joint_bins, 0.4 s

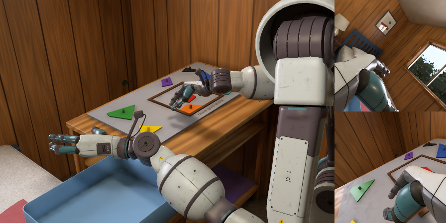R joints 14 39 -29 118 -5 -59 116, 629 -194 80, 53 52 -66, 65 -76 -7, 14, tips 21 34 153, 23 82 155, 9 55 92. L joints -2 25 2 122 -35 -39 133, 632 385 239, 95 -26 -18, -29 -94 -16, 119, tips 21 14 152, 30 -130 154, 6 -130 154. Torso joints 554. Base. Camera -173 1083 865, 48 -73 -48, -85 -53 -4

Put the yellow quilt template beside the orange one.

144 65 105 108 54 68 158 30 128 128 128 128 128 128 128 128 128 128 128 128 128 128 128 128 255 128 128 128 128 128 128 128 128 128 128 128 128 128
